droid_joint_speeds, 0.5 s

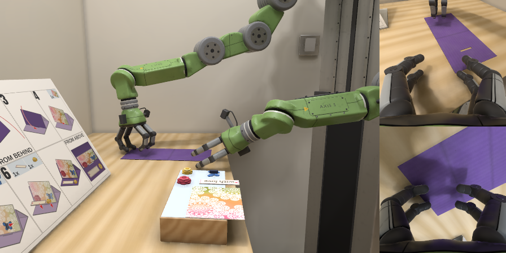R joints 12 32 30 18 153 105 8, 591 -280 12, -10 14 -98, -57 80 17, 47, tips 18 -32 131, 18 32 130, -18 32 130, -18 -32 130. L joints -25 -35 37 80 56 -42 46, 428 -82 31, 50 -69 -52, -81 -58 0, 74, tips 18 45 147, 18 -45 147, -18 -51 147, -18 39 147. Torso joints 757. Base. Camera 807 666 274, -39 -90 -18, -92 40 -1

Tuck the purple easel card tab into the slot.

[0.00, 0.00, 0.00, 0.00, 0.00, 0.00, 0.00, 0.62, 0.000, 0.000, 0.000, 0.000, 0.000, 0.000, 0.000, 0.000, 0.000, 0.000, 0.000, 0.000, -0.65, 0.22, 0.24, -0.42, -1.24, 0.33, 1.22, 0.42, 0.000, 0.000, 0.000, 0.000, 0.000, 0.000, 0.000, 0.013, -0.001, 0.000, 0.014, -0.001, 0.001, 0.000, 0.000, 0.000]
